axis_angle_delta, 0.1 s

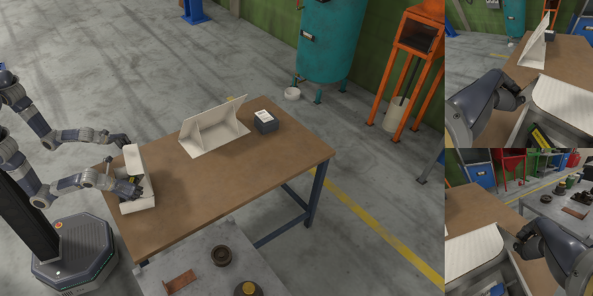R 552 -348 987, 43 39 -81, 69 -73 2, 0, tips 17 43 122, 20 56 125, 4 55 124, -12 51 120, -28 55 110. L 551 -67 985, 43 -39 -82, -68 -73 -1, 0, tips 17 -40 124, 18 -54 126, 4 -51 125, -12 -46 121, -27 -49 109. Base. Camera 640 -1421 2186, 21 69 -69, 94 -33 -4

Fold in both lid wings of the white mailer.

right position: 0.2 0.5 -0.8; rotation: 0.22 0.74 0.63 1.4; thumb: 0.1 1.9 -0.9; index: -0.1 -1.5 -0.6; middle: 0.0 -0.4 -0.2; ring: 0.0 0.0 0.0; little: 0.0 0.0 0.0
left position: 0.2 -0.2 -0.7; rotation: 0.21 0.87 -0.44 0.8; gripper: 0.2; thumb: -0.1 0.3 0.0; index: -0.2 -0.2 0.0; middle: 0.0 -0.3 0.0; ring: 0.0 -0.4 0.1; little: 0.0 -0.4 0.0
base: 0.0 0.0 0.0
